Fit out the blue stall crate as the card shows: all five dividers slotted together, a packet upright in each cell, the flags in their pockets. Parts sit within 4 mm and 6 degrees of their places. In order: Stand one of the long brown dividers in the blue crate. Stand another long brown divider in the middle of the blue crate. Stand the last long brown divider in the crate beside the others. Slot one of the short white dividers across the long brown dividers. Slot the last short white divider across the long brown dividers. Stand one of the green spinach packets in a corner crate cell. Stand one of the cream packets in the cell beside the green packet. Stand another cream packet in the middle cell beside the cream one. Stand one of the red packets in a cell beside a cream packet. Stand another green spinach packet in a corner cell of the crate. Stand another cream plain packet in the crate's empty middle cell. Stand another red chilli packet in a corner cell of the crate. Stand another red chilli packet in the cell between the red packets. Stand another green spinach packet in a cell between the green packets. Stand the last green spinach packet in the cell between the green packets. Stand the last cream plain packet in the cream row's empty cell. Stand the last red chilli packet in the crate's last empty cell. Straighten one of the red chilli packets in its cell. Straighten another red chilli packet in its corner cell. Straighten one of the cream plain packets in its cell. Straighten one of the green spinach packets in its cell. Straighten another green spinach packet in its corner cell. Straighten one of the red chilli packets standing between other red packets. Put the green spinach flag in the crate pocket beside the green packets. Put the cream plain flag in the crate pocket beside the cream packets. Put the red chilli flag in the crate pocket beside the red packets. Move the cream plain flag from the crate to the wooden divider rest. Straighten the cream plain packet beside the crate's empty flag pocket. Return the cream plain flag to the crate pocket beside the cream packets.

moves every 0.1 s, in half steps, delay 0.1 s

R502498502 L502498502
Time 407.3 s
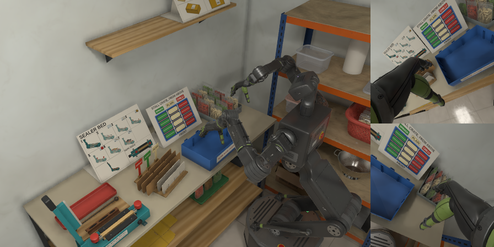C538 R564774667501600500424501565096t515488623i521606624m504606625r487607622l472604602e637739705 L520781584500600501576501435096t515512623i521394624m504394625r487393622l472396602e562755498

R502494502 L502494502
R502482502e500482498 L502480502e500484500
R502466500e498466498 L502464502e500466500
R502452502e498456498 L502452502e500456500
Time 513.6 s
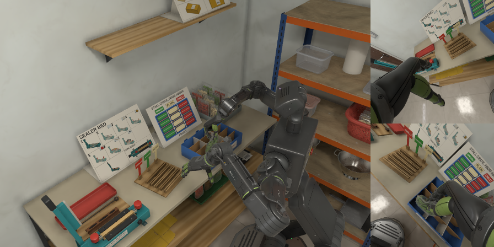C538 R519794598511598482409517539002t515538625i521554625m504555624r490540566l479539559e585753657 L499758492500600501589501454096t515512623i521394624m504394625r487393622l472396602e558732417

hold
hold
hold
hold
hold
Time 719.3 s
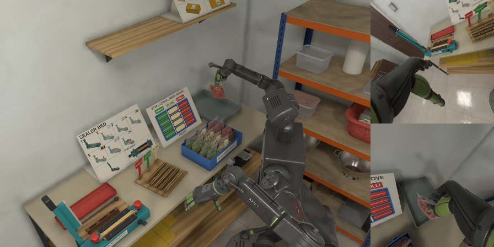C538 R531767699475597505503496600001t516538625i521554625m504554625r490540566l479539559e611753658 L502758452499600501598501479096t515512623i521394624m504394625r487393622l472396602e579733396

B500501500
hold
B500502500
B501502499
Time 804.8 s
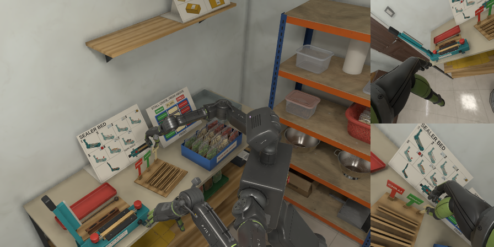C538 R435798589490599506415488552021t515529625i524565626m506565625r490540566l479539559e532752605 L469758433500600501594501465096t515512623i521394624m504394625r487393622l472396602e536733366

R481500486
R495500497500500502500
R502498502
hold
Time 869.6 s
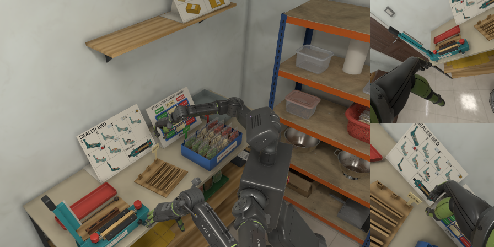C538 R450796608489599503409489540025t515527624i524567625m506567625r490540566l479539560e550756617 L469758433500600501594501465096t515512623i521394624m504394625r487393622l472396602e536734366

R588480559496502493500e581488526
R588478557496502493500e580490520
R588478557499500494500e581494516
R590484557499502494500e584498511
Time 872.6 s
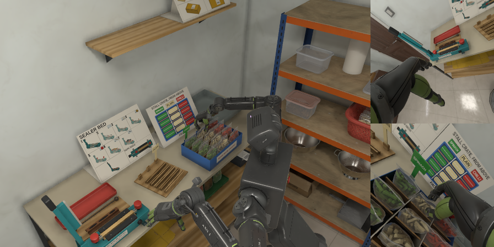C538 R506814644501600499410502543025t515527624i524567625m506567625r490540566l479539560e602757622 L469758433500600501594501465096t515512623i521394624m504394625r487393622l472396602e536733366

R500522498
R500506500
hold
hold
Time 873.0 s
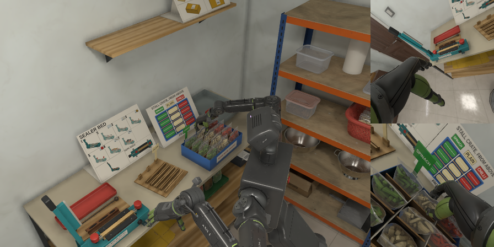C538 R506819644501600499410502544025t515527624i524567625m506567625r490540566l479539560e601758622 L469758433500600501594501465096t515512623i521394624m504394625r487393622l472396602e536733366

Rt500506500i497494500m498494500
Rt500514499i498493500m497491501
Ri499493500m498491500
Ri500492499m500490498
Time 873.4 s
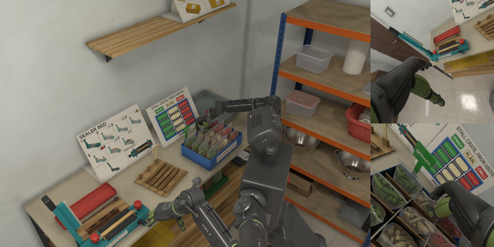C538 R506819644501600499410502544010t515536624i521561625m504561626r490540566l479539560e601757622 L469758433500600501594501465096t515512623i521394624m504394625r487393622l472396602e536733366

Ri499491499
hold
Rm500497499
hold
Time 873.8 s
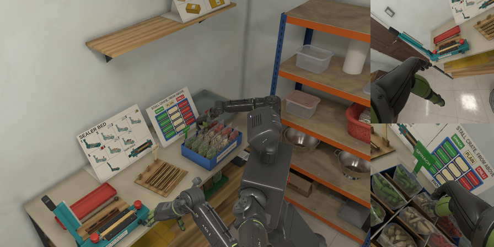C538 R506819644501600499410502544003t515537625i521555625m504555624r490540566l479539560e601757622 L469758433500600501594501465096t515512623i521394624m504394625r487393622l472396602e536733366

hold
R500488500498500498500
R498478502497502496500
R499482504497502495500
R499490504495502495500
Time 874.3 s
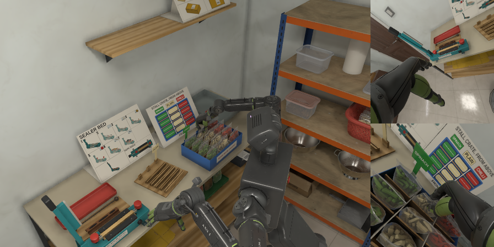C538 R506817644502600498410503544002t515537624i521555625m504554624r490540566l479539560e601757622 L469758433500600501594501465096t515512623i521394624m504394625r487393622l472396602e536733366

R498494502495502497500
R498496502497502496500
R498500500
R498504500500500498500
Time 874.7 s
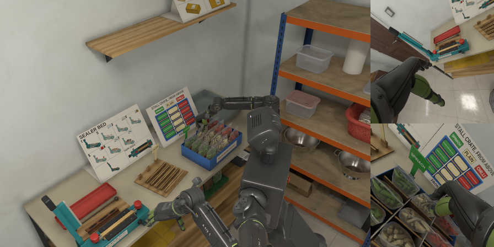C538 R506815645506600495411508545002t515538624i521555625m504554624r490540566l479539560e599757622 L469758433500600501594501465096t515512623i521394624m504394625r487393622l472396602e536733366

R500512500
R502516498
R502510498
R500502500
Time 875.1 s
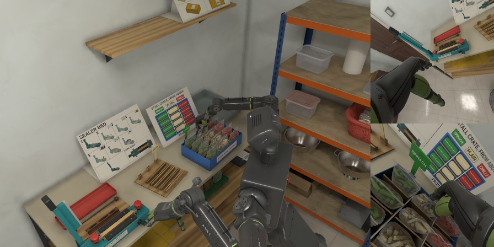C538 R506818645507600494411509545002t515538624i521555625m504554624r490540566l479539560e598758623 L469758433500600501594501465096t515512623i521394624m504394625r487393622l472396602e536733366

hold
hold
Rt500496500i502503500m502503501
Rt500487500i504514500m503515501
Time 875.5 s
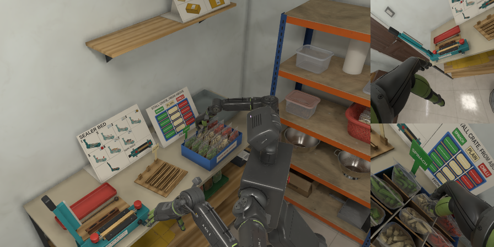C538 R506818645507600494411508545002t515538624i521555625m504554624r490540566l479539560e598758623 L469758433500600501594501465096t515512623i521394624m504394625r487393622l472396602e536733366

Rt500486499i504516499m504517500
R500494500t500492500i502509500m501510500
R500476500t500499500i500501500m500501500
R500456498m499497500
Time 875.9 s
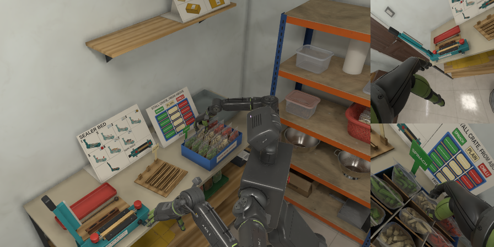C538 R506818645507600494411508545029t515525624i525569625m508570625r490540566l479539560e598758623 L469758433500600501594501465096t515512623i521394624m504394625r487393622l472396602e536733366

R502442498
R502440498
R500446500
R498458500
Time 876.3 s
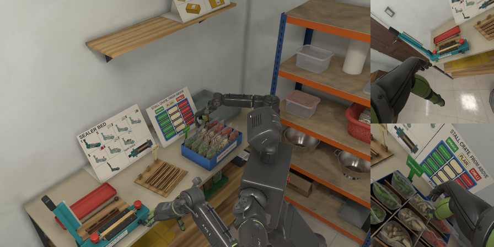C538 R506807645506600494411508545025t515527624i524567625m507567625r490540566l479539560e599756622 L469758433500600501594501465096t515512623i521394624m504394625r487393622l472396602e536733366

R498478498
R500492498
hold
hold
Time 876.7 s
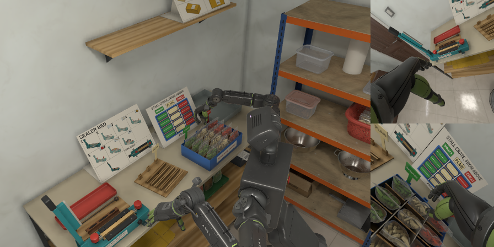C538 R506802645507600494411508545025t515527624i524567625m507567625r490540566l479539560e599756623 L469758433500600501594501465096t515512623i521394624m504394625r487393622l472396602e536733366

R500498500
hold
hold
hold
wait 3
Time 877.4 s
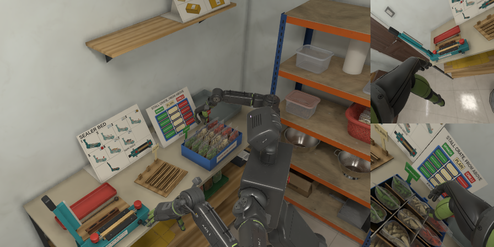C538 R506802645507600494411508545025t515527624i524567625m507567625r490540566l479539560e599756623 L469758433500600501594501465096t515512623i521394624m504394625r487393622l472396602e536733366

hold
hold
R476480483500502502500t500502500i499498500m500498500
R452462467501502504500t501506499i499497500m500497500r500500499e462490506 Le500500500
R435450454503502505500t500502500i500498500m500498500r499500500e448482505
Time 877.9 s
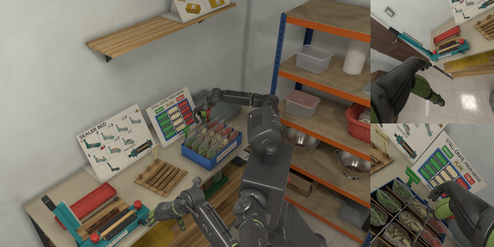C538 R502799642505600494411507546023t515528624i524566625m507566625r490540566l479539560e597756623 L469758433499600501594501465096t515512623i521394624m504394625r487393622l472396602e536734366

R424446449505504505500t501508498i500496499m499496499r500500499l500500499e436484505
R417460444505504505500t500498500i501500500m499500500r500500501l500501500
R414478442504504507500t500498501i500501501
R412494441504502507500i500502501m500502501l500500501
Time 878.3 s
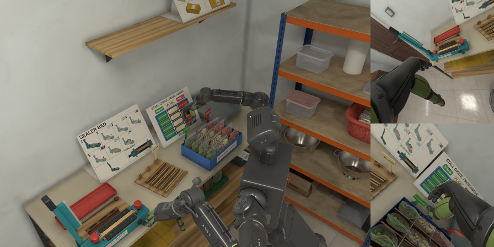C538 R485790631501600498412502548017t516532623i524564625m506563625r490540566l479539559e584753624 L469758433500600501594501465096t515512623i521394624m504394625r487393622l472396602e536734366

R412506439506502507500
R412514439506504507500
R414518438506504507500
R414518438506504507500e415502473
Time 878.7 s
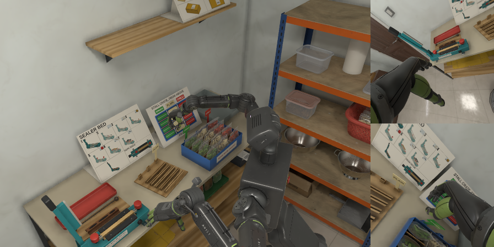C538 R465792618497600501414497550021t515529625i524565626m506565625r490540567l478539560e565753622 L469758433500600501594501465096t515512623i521394624m504394625r487393622l472396602e536734366

R414518440504504507500e415500467
R419516445504502507500e421504463
R428516450506502507500e429508462
R444514459506502507500
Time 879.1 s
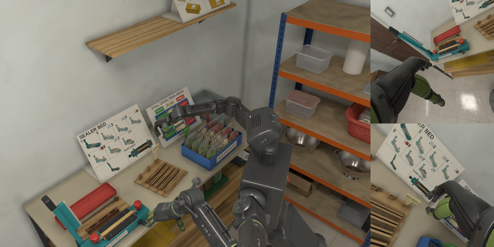C538 R446796606492600504415491552021t515529625i524565626m506565625r490540567l478539560e546753615 L469758433500600501594501465096t515512623i521394624m504394625r487393622l472396602e536734366

R459514470
R478506484
hold
hold
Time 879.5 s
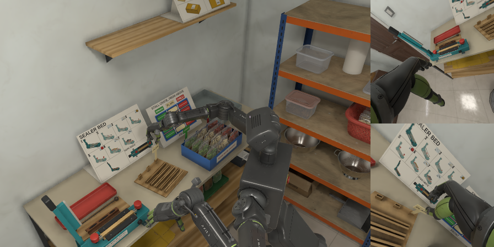C538 R437799600490599506416488552021t515529625i524565626m506565625r490540567l478539560e537755609 L469758433500600501594501465096t515512623i521394624m504394625r487393622l472396602e536734366

hold
hold
hold
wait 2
R505498503
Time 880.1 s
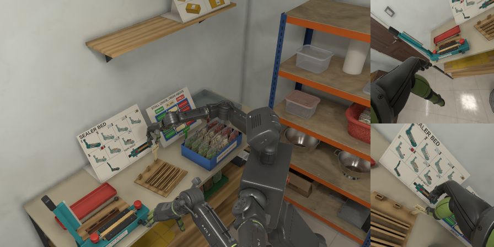C538 R438799600490599506416488552021t515529625i524565626m506565625r490540567l478539560e537755609 L469758433500600501594501465096t515512623i521394624m504394625r487393622l472396602e536734366

hold
hold
hold
R510522498501500506500
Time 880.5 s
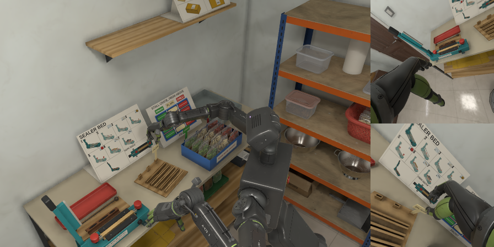C538 R438799601490599506416488552021t515529625i524565626m506565625r490540567l478539560e537755609 L469758433500600501594501465096t515512623i521394624m504394625r487393622l472396602e536734366

R515544495504500509500
R512548498
R506538499501500504500
R502522500
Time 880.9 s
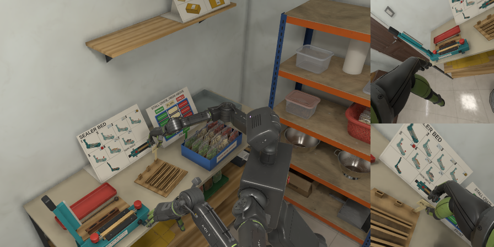C538 R440807600486599508416484552021t515529625i524565626m506565625r490540567l478539560e540759611 L469758433500600501594501465096t515512623i521394624m504394625r487393622l472396602e536734366

hold
R502498500
hold
hold
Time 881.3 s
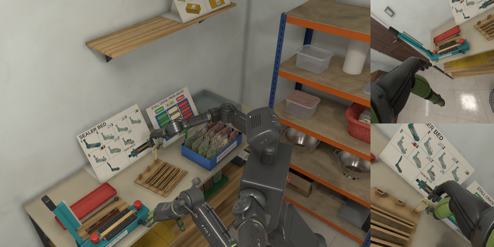C538 R440809600485599508416483552021t515529625i524565626m506565625r490540567l478539560e540761611 L469758433500600501594501465096t515512623i521394624m504394625r487393622l472396602e536734366

hold
Rt500506500i500494500m500495500
hold
Rt500506500i500494500m500494500
Rt500506500i500493500m500494500
Rt500505500i500494500m500495500
